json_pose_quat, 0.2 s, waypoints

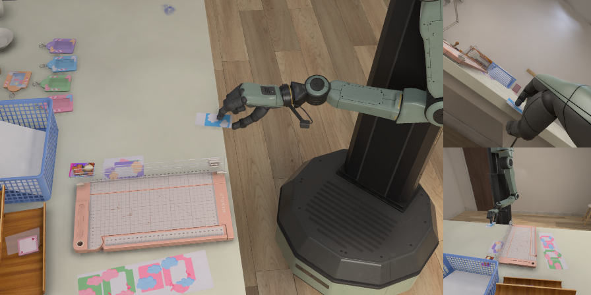R 351 -340 -3, 50 -50 -71, 50 -50 71, 25, tips 19 25 149, 20 84 149, 8 52 90, -14 48 80. Camera 1242 338 1173, -51 -40 -76, -63 78 1
{"arm": {"position": [0.351, -0.340, -0.003], "rotation": [0.353, 0.852, 0.356, 0.148], "gripper": 0.025, "thumb": [0.019, 0.025, 0.149], "index": [0.020, 0.084, 0.149], "middle": [0.008, 0.052, 0.090], "ring": [-0.014, 0.048, 0.080]}}

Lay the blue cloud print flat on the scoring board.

{"arm": {"position": [0.351, -0.340, -0.004], "gripper": 0.026, "index": [0.020, 0.088, 0.150]}}
